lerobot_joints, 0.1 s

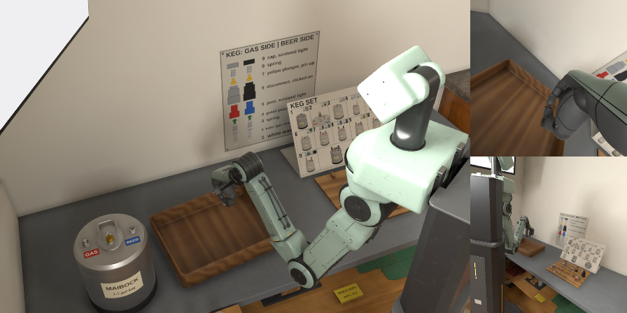R joints 3 15 127 -11 -107 10, 583 -46 941, 0 -1 -100, 94 -34 0, 0, tips 23 43 128, 25 67 131, 8 53 78, -13 50 69. Torso joints 590. Base. Camera -234 819 2115, 51 -58 -64, -76 -64 -3
{"j1.pos": 3.1, "j2.pos": 15.4, "j3.pos": 127.4, "j4.pos": -10.9, "j5.pos": -106.7, "j6.pos": 10.0, "grip.pos": 0, "thumb_x.pos": 22.5, "thumb_y.pos": 43.1, "thumb_z.pos": 128.2, "index_x.pos": 24.6, "index_y.pos": 66.9, "index_z.pos": 130.8, "middle_x.pos": 8.4, "middle_y.pos": 53.5, "middle_z.pos": 77.6, "ring_x.pos": -13.3, "ring_y.pos": 50.0, "ring_z.pos": 69.4, "t1.pos": 589.9, "forward.pos": 0.0, "left.pos": 0.0, "turn_left.pos": 0.0}

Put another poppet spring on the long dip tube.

{"j1.pos": -2.8, "j2.pos": 18.8, "j3.pos": 126.1, "j4.pos": -12.1, "j5.pos": -109.1, "j6.pos": 11.4, "grip.pos": 0, "thumb_x.pos": 23.1, "thumb_y.pos": 47.0, "thumb_z.pos": 126.5, "index_x.pos": 25.8, "index_y.pos": 62.8, "index_z.pos": 128.5, "middle_x.pos": 8.4, "middle_y.pos": 53.5, "middle_z.pos": 77.5, "ring_x.pos": -13.3, "ring_y.pos": 50.0, "ring_z.pos": 69.3, "t1.pos": 589.9, "forward.pos": 0.2, "left.pos": 0.0, "turn_left.pos": 0.0}
